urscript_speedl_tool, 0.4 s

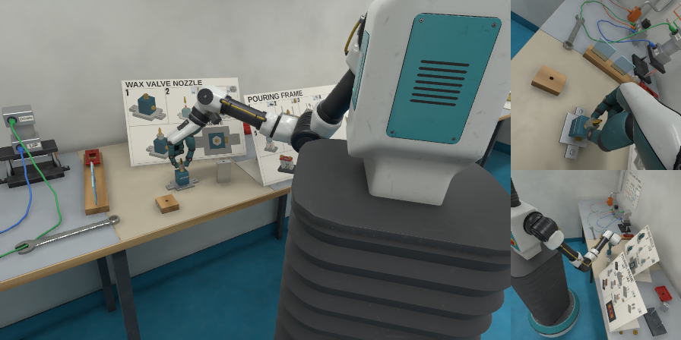R -204 483 927, 0 100 0, -93 0 -37, 5, tips 15 34 124, 15 63 125, 7 45 63, -10 42 56, -22 42 51. Base. Camera 1382, 2 47 88, 100 -5 0

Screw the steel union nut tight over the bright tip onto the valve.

speedl(in_tool([0.000, 0.000, 0.000, -0.01, 0.00, 1.98]), a=5)
rq_move(255)
set_thumb([0.000, 0.000, 0.000])
set_index([0.000, 0.000, 0.000])
set_middle([0.000, 0.000, 0.000])
set_ring([0.000, 0.000, 0.000])
set_little([0.000, 0.000, 0.000])
set_base([0.000, 0.000, 0.000])
